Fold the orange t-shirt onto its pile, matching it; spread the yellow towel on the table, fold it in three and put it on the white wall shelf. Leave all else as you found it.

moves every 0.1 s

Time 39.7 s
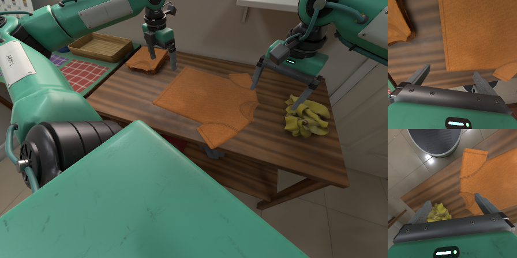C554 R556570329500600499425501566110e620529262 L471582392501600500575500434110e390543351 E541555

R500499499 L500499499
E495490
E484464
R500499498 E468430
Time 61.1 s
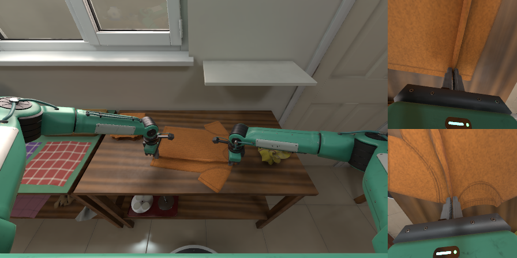C545 R547664353500600500513500599005e624579308 L452664366500600500486500401005e388559321 E500545

R500475500500499500495 L500475498e497485499
R500471502 L499472499
R500468503 L499469499500499501500
R500466503 L499467499
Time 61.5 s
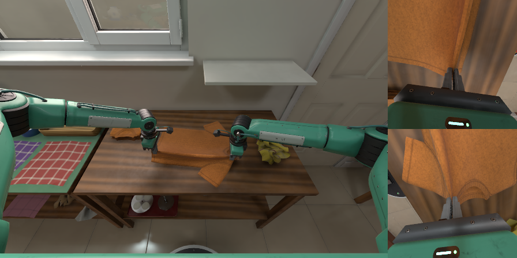C545 R548652354500600500512500599003e625573308 L452651366500600500488500401005e386551319 E500545

R500465502500499500500 L500465499500499500500
R500464502e501482503 L499465499e496483497
R500464502e500481503 L500465499500499500500e497481496
R500465503500499500500 L499466499e497483496
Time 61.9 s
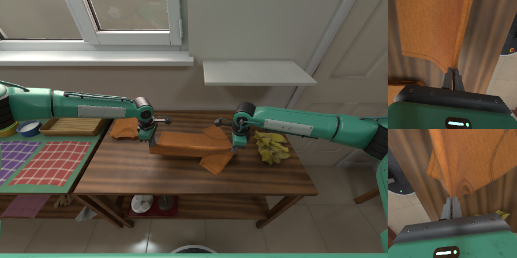C545 R548637355500600500511500599003e627566308 L452637366500600500489500401005e383544317 E500545

R500468502 L500469499500499500500e497486496
R500470502 L500471499e499486497
R500474501 L499474499e499488497
R500478501500499500500 L499478499500499500500e498492497
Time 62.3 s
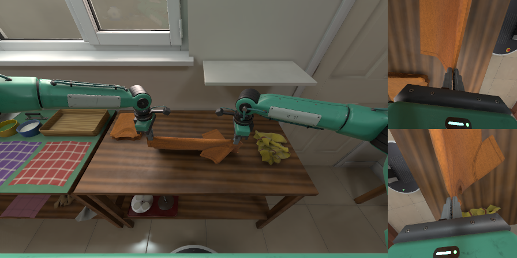C545 R548625357500600500510500599003e627561309 L452625366500600500490500401005e382537315 E500545

R500484500 L500485499
R500490500 L500490499
R500496500 L500495499
hold
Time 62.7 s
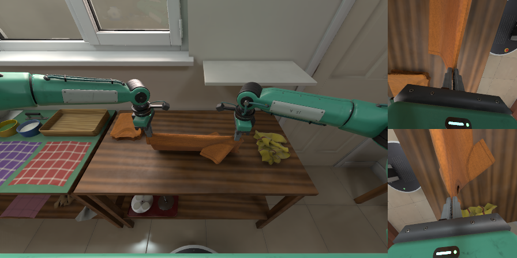C545 R548621357500600500509500600003e627559309 L451621366500600500491500400005e381536314 E500545

R500499499
hold
hold
hold
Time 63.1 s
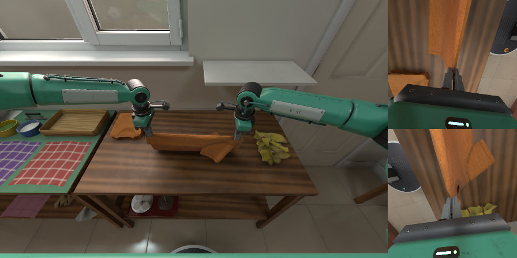C545 R548620357500600500509500600003e627559309 L451621366500600500491500400005e381536314 E500545

hold
hold
hold
hold
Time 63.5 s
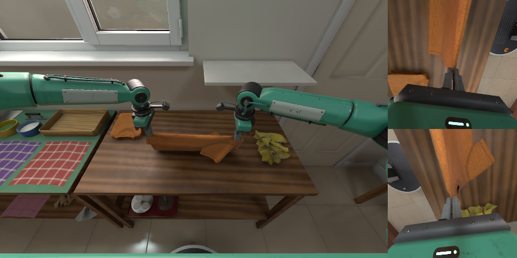C545 R548621357500600500509500600003e627559309 L451621366500600500491500400005e381536314 E500545

hold
hold
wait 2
R500495497500499500500 L500495497500499500500
R500490496 L500490495
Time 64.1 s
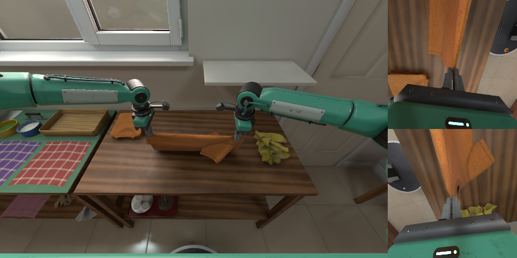C545 R548620357500600500509500600003e627558309 L452620365500600500491500400005e381536314 E500545

R500481494500499500500 L500482492500499500500
R500475492500499500500 L499475489500498500500
R500469490500498500500 L500468487
R500466488 L500465484e495483491
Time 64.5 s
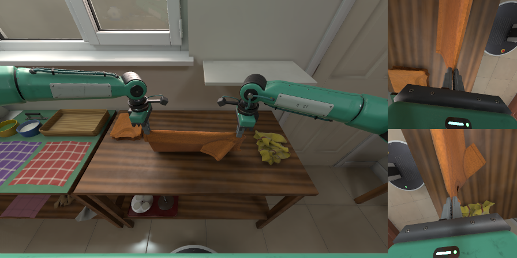C545 R548611354500600500507500600003e629555308 L451611361500600500493500400005e378532311 E500545

R500463487 L500464482500499500500e496481490
R500463485500499500500 L499464481
R501465485 L499465480500498500500
R500468484500498500500 L500468479
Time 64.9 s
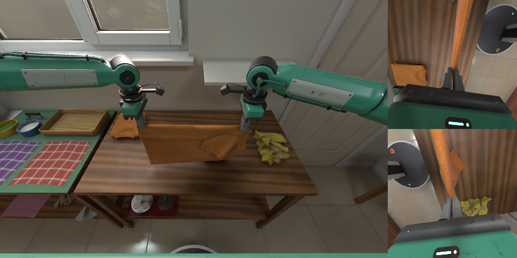C545 R548596349500600501506499600003e630548306 L451596354500600501495501400005e374524305 E500545

R500475484 L500475479499499501500
R500481484499499500500 L500480480
R500487482499499500500 L500486478499499500500e495491491
R500490479 L500490476
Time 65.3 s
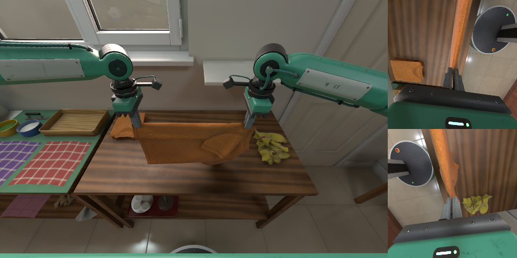C545 R548588342500600500504500600003e632545304 L451588346500600500496500400005e372520301 E500545

R500491476 L500492472500499500500
R500492472500499500500e506493493 L500493468
R500494470 L500493466500499500500
R500494468 L500493465
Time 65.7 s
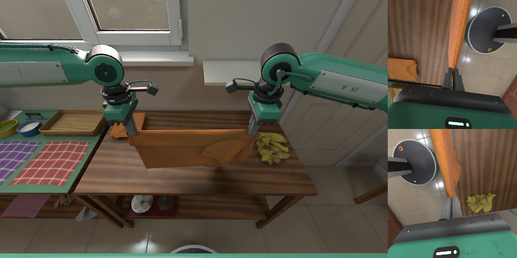C545 R548585333500600500503500600003e635542301 L451585335500600500497500400005e368519296 E500545

R500494468500499500500 L500494465
R500494468 L500494466499499500500e494495489
R501495469499499500500 L500495467
R501496471 L500496469
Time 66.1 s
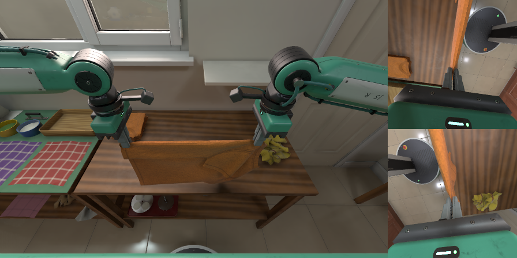C545 R548583320500600501502499600003e637541298 L451583321500600500498500400005e364517291 E500545

R500497475 L500497473500499500500
R499497479500499500500 L500497478
R500498485 L500497484
R500498490 L500498489
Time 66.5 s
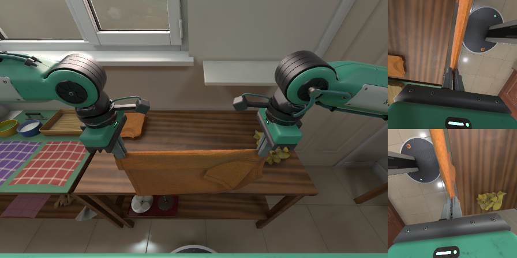C545 R548582310500600500501500600003e638540297 L451582311500600500499500400005e362517289 E500545

hold
R500499497
hold
hold
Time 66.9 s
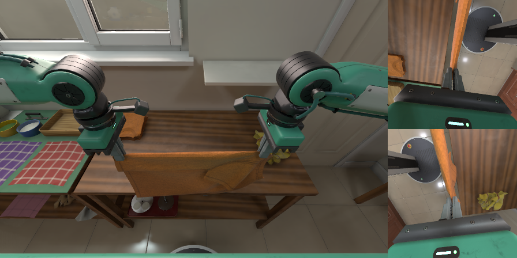C545 R548582309500600500501500600003e639540297 L451582309500600500499500400005e362517288 E500545

hold
hold
hold
hold
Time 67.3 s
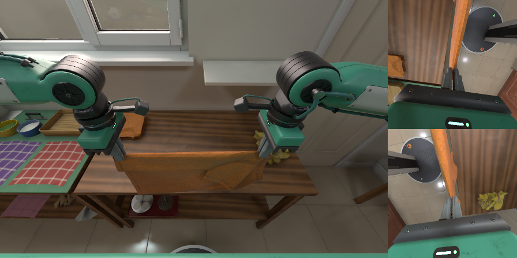C545 R548582309500600500501500600003e639540297 L451582309500600500499500400005e362517288 E500545

hold
hold
hold
hold
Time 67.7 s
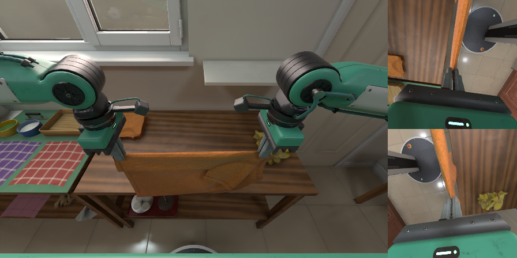C545 R548582309500600500501500600003e639540297 L451582309500600500499500400005e362517288 E500545

hold
hold
hold
hold
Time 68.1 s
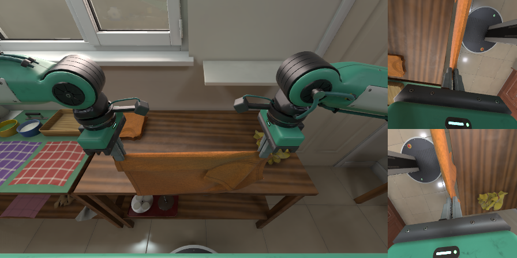C545 R548582309500600500501500600003e639540297 L451582309500600500499500400005e362517288 E500545

hold
hold
hold
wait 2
R500503497 L500502496
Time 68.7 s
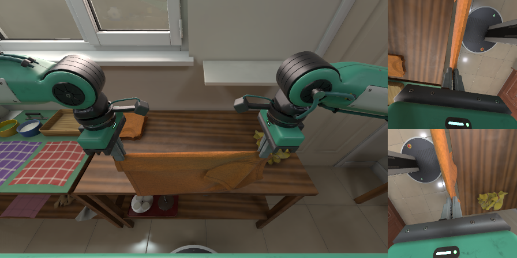C545 R548582309500600500501500600003e639540297 L451582309500600500499500400005e362517288 E500545

R500507495 L500506494
R500512492 L500512491e501501502
R500515490 L500516490
R501518491 L500518491
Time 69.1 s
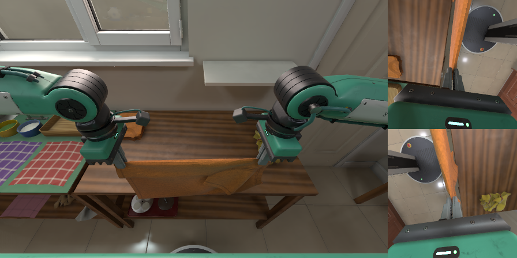C545 R548588306500600500501500600003e639543296 L451588306500600500499500400005e362518289 E500545

R500520493e502508499 L500520493
R500520496 L500520496
R500520499 L500520498
R500522501 L500522500
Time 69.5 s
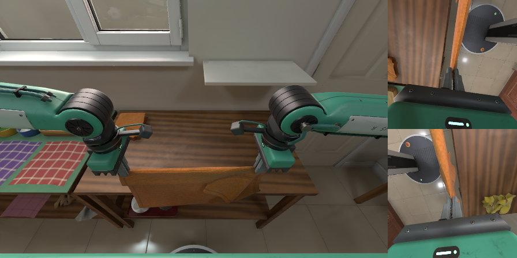C545 R548596305500600500501500600003e640546296 L451596305500600500499500400005e362521291 E500545

R500524501 L500523502e504507509
R500524502 L499525503e504508509
R500524503 L500524503
R501524504 L500524503
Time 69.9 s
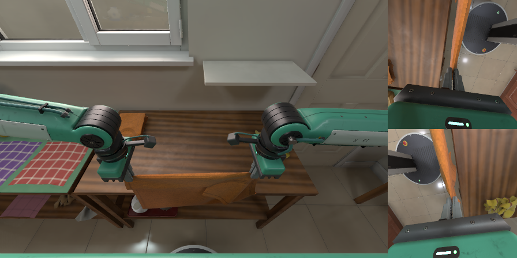C545 R548607307500600500501500600003e640552297 L451607307500600500499500400005e363525295 E500545

R501523504 L500523504
R500520505 L500521505
R500518506 L500518505
R500516507 L499516507
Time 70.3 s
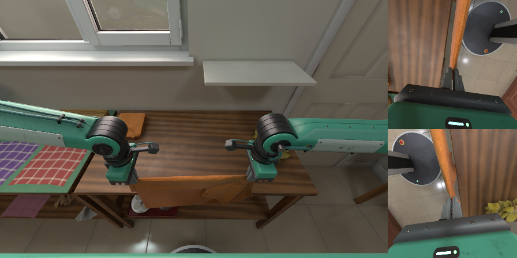C545 R548616309500600500501500600003e640557297 L451616309500600500499500400005e365530298 E500545

R500514509 L499514509
R500513512e496504503 L500513511
R500513514e497504503 L500512514
R500512517e495504504 L500512517
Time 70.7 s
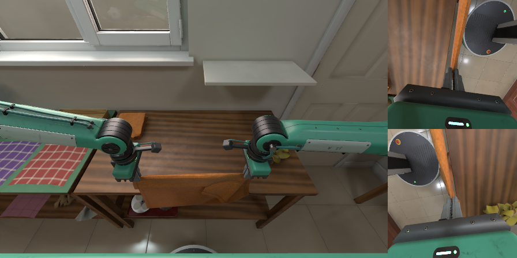C545 R548621315500600500501500600003e639560297 L451621315500600500499500400005e366534301 E500545

R500511518 L500512519
R500510520 L500511520
R500510521 L500510521e507503508
R500509522 L500508522
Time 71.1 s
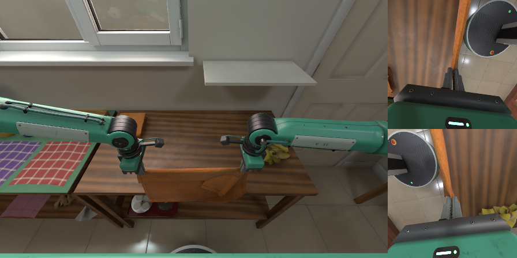C545 R548626324500600500501500600003e637562299 L451626324500600500499500400005e368536304 E500545

R500507522 L500507521
R500506521 L500507520
R500506520 L500506520
R500505520 L500505521
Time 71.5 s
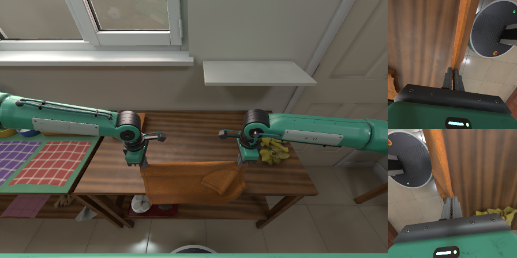C545 R548629333500600500501500600003e635563301 L451629333500600500499500400005e371538307 E500545

R500505520 L500505521
R500504521 L500505521e509501508
R500504522 L500504522
R500504524e490500509 L500504524
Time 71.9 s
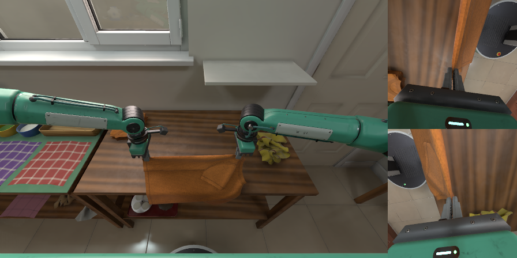C545 R548631342500600500501500600003e632564304 L451631342500600500499500400005e374538309 E500545

R500504525e490500509 L500504524
R500504525e490500509 L500504525
R500504524 L500504525
R500503524 L500504525
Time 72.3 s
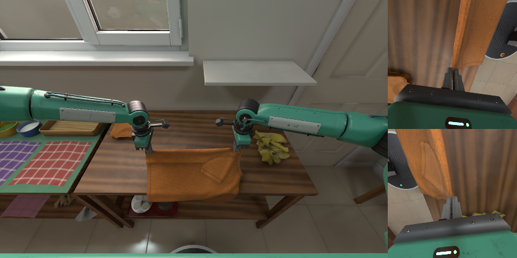C545 R548634352500600500501500600003e629564307 L451634352500600499499499400005e378540313 E500545

R500503524 L500503524
R500503524 L500503523
R500502523 L499503523
R500502522 L500502522e512504509
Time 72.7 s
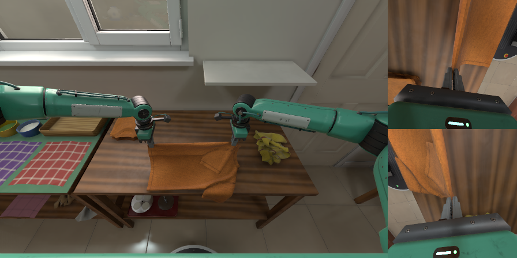C545 R548635362500600500501500600003e624565310 L451635362500600499500499400005e381543316 E500545

R500502520 L500502520e511504508
R500502517 L500502517e510503507
R500501515 L500502515
R500500513 L500500513
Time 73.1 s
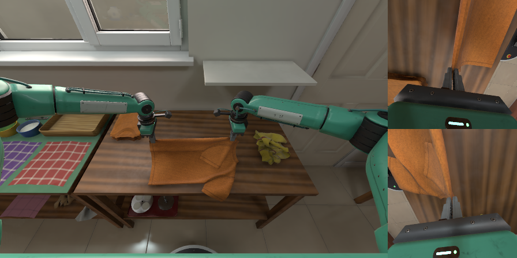C545 R548636370500600500501500600003e621566313 L451637370500600499500499400005e385544318 E500545

R500500510 L500500510501500500500
R500500507 L500500507
R500500504 L500500504
hold
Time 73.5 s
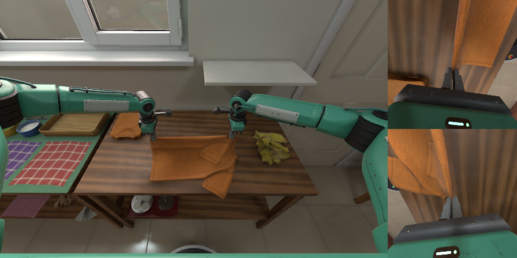C545 R548637374500600500501500600003e619566314 L451637374500600500499500400005e387545319 E500545

hold
hold
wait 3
R500499502503499500500 L500499502503500500500
R500498505506499500500 L500499505506500500500
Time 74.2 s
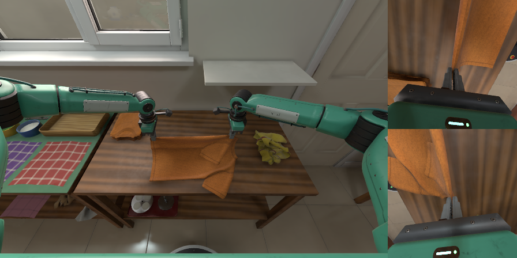C545 R548637374500600502500498600003e619566314 L452637374500600503500503400005e387545319 E500545

R500498508508500500500 L500499509508500500500
R500499510508500500500 L499499513508500500500
R501500513508500500500 L499499516508500500500
R501499516508500500500 L500499518508500500500
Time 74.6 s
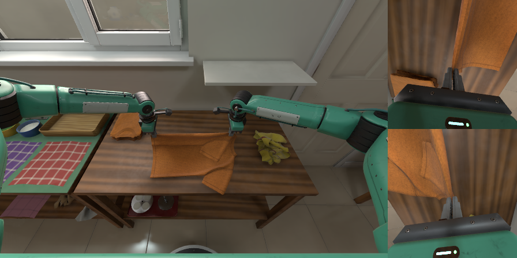C545 R548637379500599513500487599003e620566314 L451637380500599514500514401005e386545319 E500545

R500499517508500500500 L501499519508500500500e508501505
R499499518508500500500 L500499520508500500500e508501505
R500499517508500500500 L500499519508500500500e506503504
R500498516508500500500 L500499518508500500500e506504504
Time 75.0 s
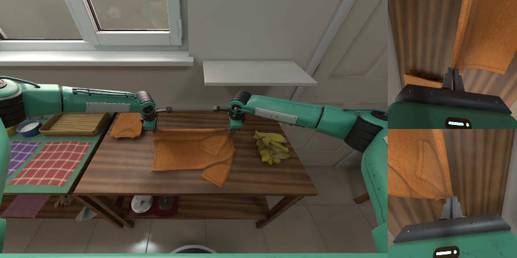C545 R548637387500597524500476597003e618567314 L451637389500597524500524403005e388545320 E500545

R499498514508500500500 L500499516508500500500e505502503
R500499512508500500500 L500498514508500500500
R500498510508500500500 L500498511508500500500
R500498506508500500500 L500499507508500500500
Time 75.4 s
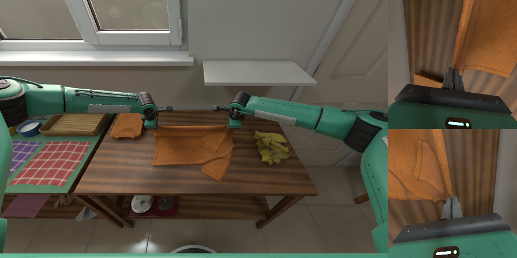C545 R548637392500594535500465594003e618567314 L452637395500594535500535406005e389545321 E500545

R500496501508500500500 L499497501507500500500
R500494495508500500500 L499494495507500500500
R500491489508500500500 L500490489507500500500
R500488485507500500500 L500487485508500500500
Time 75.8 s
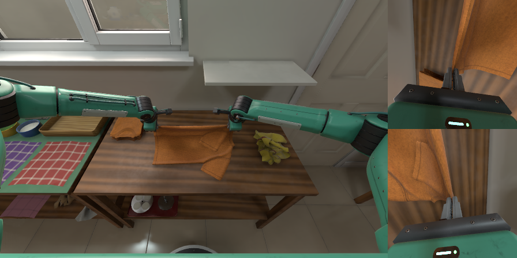C545 R548634390500589545500455589003e622567312 L452634393501590545500545410005e386544319 E500545

R500486482507500500500 L500485482508500500500
R500485481507500500500 L500485480507500500500
R500486481507500500500e511495492 L500487479507500500500e490493492
R500487481507500500500 L500488480507500500500
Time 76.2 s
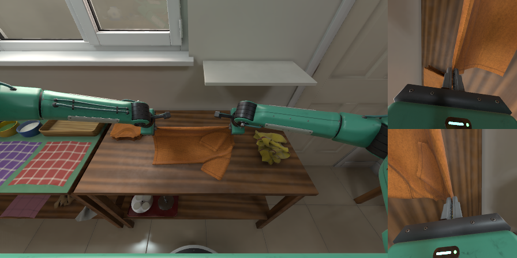C545 R548629383500584554500446584003e627566308 L452629385501584554500554416005e380541315 E500545

R501489481506500500500 L499490480506500501500
R500491481505500500500 L499491480505500501500
R500491480505500500500 L500491478504500500500
R500492479505500500500 L501492477504500500500
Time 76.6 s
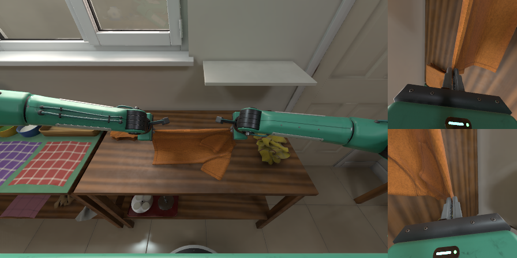C545 R548625375500580560500440580003e631565304 L451625376500580560500560420005e376540311 E500545

R500492480505500500500 L500492478505500500500
R500493483505500500500 L500493481505500500500
R500495487505500500500 L499495486505500500500
R500497491505500500500 L500497490504500500500
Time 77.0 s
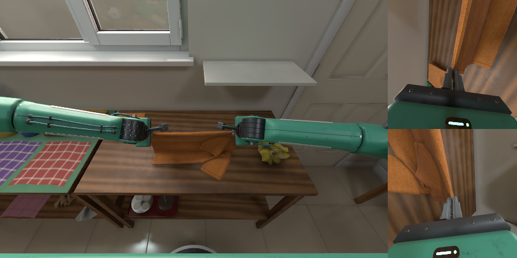C545 R548623369500576565500435576003e634566302 L451623370500576565500565424005e372542309 E500545

R500498495 L500498495503500500500
L500499498
hold
hold
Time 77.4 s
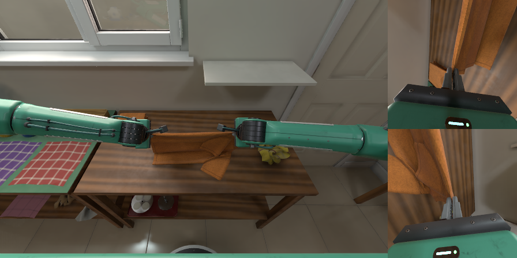C545 R548623368500574567500433574003e635566301 L451623369500574567500567426005e372542308 E500545

hold
hold
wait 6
R500502502501500500500 L500502500
R500505505 L500505502501500500500e505503504
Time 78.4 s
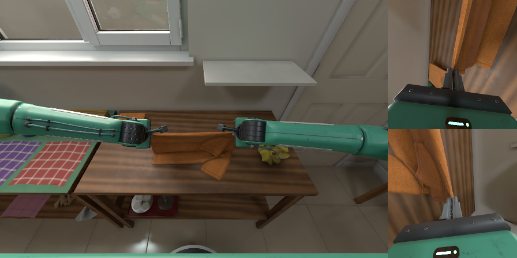C545 R548623369500574567500433574003e635567301 L451623369500574567500567426005e372543308 E500545

R500509508502500500500e495503504 L500509504502500500500e505504505
R500511510 L500511506
R501510509502500500500 L500510505502500500500
R500508506502500500500 L500508502
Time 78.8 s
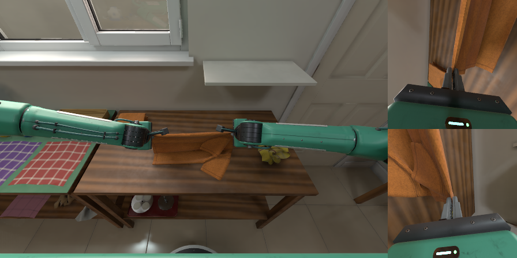C545 R548627372500573569500431573003e633568302 L451627372500573569500569427005e373545310 E500545

R500505499 L500505497
R500502492502500500500 L500501492501500500500
R500499486 L500500485
R500500481 L500500481501500500500
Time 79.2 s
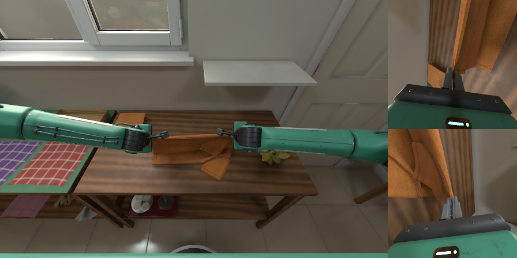C545 R548629371500571570500430571003e634570301 L451629370500572570500570428005e373547309 E500545

R500500480 L500500480501500500500
R501501480501500500500 L499501480
R501502482 L500502482501500500500
R500504483 L500504483e500503500
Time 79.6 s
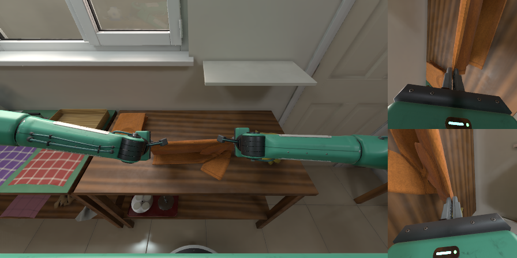C545 R548629364500571571500429571003e636571299 L451630362500571570500570429005e371549308 E500545

R500507484 L500506483
R500509483 L500508482
R500509483e500505498 L500510483
R500510484e499504499 L500510483
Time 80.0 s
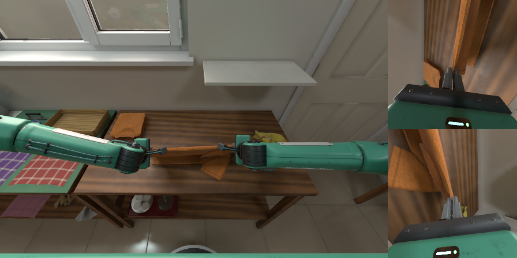C545 R548633357500571571500429571003e636574297 L451633355501571571500571429005e370551308 E500545

R500509486 L500510485
R500509487 L501509487e498515498
R500506491 L500506491e497516496
R500504494 L500504494e496513496
